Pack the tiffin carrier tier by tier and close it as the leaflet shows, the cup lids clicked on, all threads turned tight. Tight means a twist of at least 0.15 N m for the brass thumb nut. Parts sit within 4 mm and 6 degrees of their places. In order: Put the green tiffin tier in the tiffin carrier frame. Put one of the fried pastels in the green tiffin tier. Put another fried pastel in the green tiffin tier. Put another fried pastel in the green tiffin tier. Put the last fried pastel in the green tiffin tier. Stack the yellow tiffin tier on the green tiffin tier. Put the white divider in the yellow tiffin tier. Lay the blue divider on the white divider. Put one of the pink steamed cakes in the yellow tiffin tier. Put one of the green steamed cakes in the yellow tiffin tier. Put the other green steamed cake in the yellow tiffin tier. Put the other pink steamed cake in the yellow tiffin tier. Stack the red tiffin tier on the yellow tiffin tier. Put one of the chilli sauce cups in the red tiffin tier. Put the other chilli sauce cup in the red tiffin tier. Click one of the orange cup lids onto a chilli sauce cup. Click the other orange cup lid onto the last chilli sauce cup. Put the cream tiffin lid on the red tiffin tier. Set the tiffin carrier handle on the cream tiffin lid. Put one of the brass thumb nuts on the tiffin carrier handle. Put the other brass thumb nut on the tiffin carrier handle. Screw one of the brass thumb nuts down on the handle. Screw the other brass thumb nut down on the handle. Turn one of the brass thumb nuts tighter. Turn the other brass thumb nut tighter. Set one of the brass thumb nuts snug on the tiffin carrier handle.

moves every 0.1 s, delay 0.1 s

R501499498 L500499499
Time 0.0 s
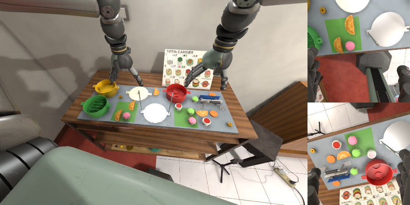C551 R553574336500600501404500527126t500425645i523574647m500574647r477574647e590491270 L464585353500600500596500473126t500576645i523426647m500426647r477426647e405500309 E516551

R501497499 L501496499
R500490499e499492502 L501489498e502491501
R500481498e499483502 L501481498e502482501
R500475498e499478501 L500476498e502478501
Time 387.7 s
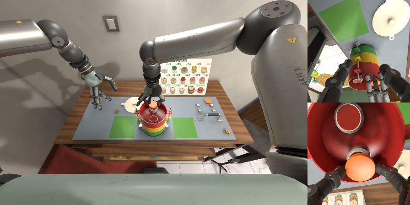C552 R498620342503600500401503512047t500470645i523589639m500534646r477590639e560522316 L439604343536593490542493590045t500544645i523408637m500482657r477408637e376521285 E500552

hold
hold
R503499498
hold
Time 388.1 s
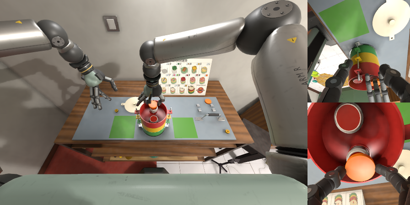C552 R498620342503600500401503512047t500470645i523589639m500534646r477590639e560522316 L439604343537593490542493591045t500544645i523408637m500482657r477408637e376521285 E500552

R502499499
hold
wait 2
R501501498500501500500
R502502498501501500500
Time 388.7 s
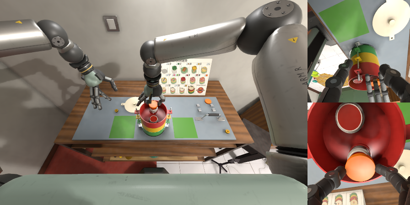C552 R498620342503600500401503512047t500470645i523589639m500534646r477590639e561522316 L439604343537593490542493591045t500544645i523408637m500482657r477408637e376521285 E500552

R502503498501501500500
R502503498501502500500
R502503498
R502503498501501500500
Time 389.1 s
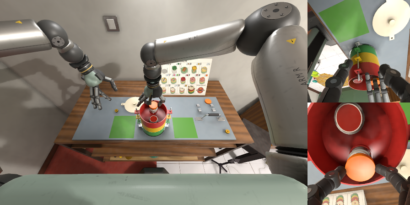C552 R498622342503600501401503514047t500470645i523589639m500534646r477590639e561523317 L439604343537593490542493591045t500544645i523408637m500482657r477408637e376521285 E500552

R501504498
R501504498500501500500e496500500
R501505499e496500500
R501505499e498503501
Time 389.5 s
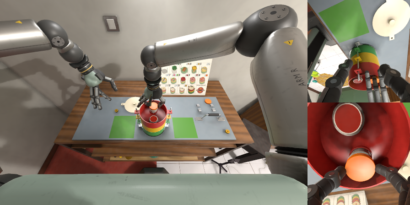C552 R498624342503600502401503516047t500470645i523589639m500534646r477590639e561523317 L439604343536593490542493591045t500544645i523408637m500482657r477408637e376521285 E500552

R501505499e499506502
R501504499
R501502499
hold
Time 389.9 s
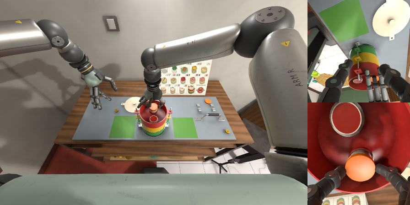C552 R498626342503600502401503516047t500470645i523589639m500534646r477590639e560524317 L439604343537593490542493591045t500544645i523408637m500482657r477408637e376521285 E500552

hold
Rt500502500m500497500
R500500499t500501500m500499500
Rt500499500m500501500
R499500499
Rt500499500m500501500
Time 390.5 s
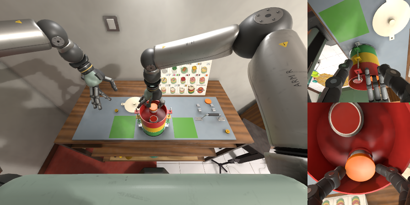C552 R498626342503600502401503516049t500469645i523589639m500535646r477590639e560525317 L439604343536593490542493590045t500544645i523408637m500482657r477408637e376521285 E500552

R500499499t500498500m500502500
R501496499t500496500m500503500
R501493499t500497500
R501491499
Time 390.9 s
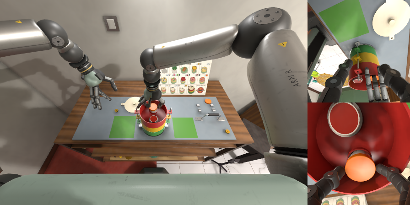C552 R498626342503600502401503516052t500467645i523589639m500537646r477590639e560524317 L439604343537593490542493591045t500544645i523408637m500482657r477408637e376521285 E500552

R500492498500500499500t500496500i500506496r500506496
R500495498i500510493m500499500r500509493
Ri500510492m500498500r500510492
Ri500507494r500507494
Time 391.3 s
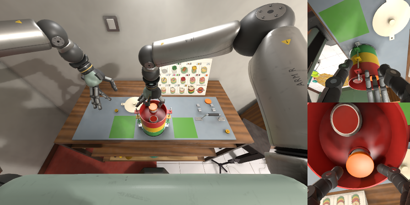C552 R497623342504600502401504516057t500464645i523594636m500538646r477594636e559523317 L439604343536593490542493590045t500544645i523408637m500482657r477408637e376521285 E500552

Ri500505496r500505496
R501499499t500502500i500504497m500499500r500503497
R500499500t500505500m500495500
R499499500t500509500m500492500
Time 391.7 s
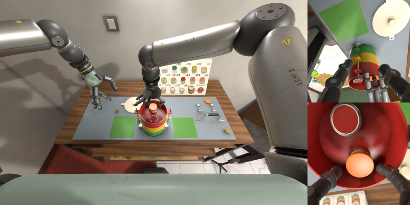C552 R497623342504600502401504516057t500462645i523602629m500537646r477602630e559523317 L439604343537593490542493591045t500544645i523408637m500482657r477408637e376521285 E500552

Rt500511500m500489500
Rt500512500m500489500
Rt500501500m500499500
Rt500505499i500498501m500494499r500499501
